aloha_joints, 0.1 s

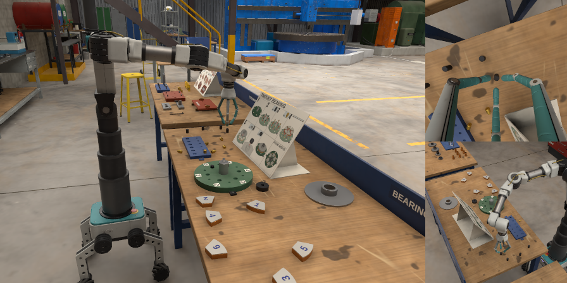R joints 87 15 -107 56 -83 72 -90, 644 -31 877, 0 0 -100, 64 -77 0, 30, tips 0 -21 199, 18 11 200, -18 10 200. Torso joints 420. Base. Camera 66 -1619 1434, 28 89 -37, 96 -29 1
[1.513, 0.267, -1.876, 0.975, -1.446, 1.264, -1.564, 0.17, 0.000, -0.021, 0.199, 0.018, 0.011, 0.200, -0.018, 0.010, 0.200, 0.420, 0.000, 0.000, 0.000]

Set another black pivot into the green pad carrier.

[1.487, 0.254, -1.880, 0.943, -1.452, 1.246, -1.579, 0.17, 0.000, -0.022, 0.200, 0.018, 0.011, 0.200, -0.018, 0.011, 0.200, 0.420, 0.000, 0.000, 0.000]
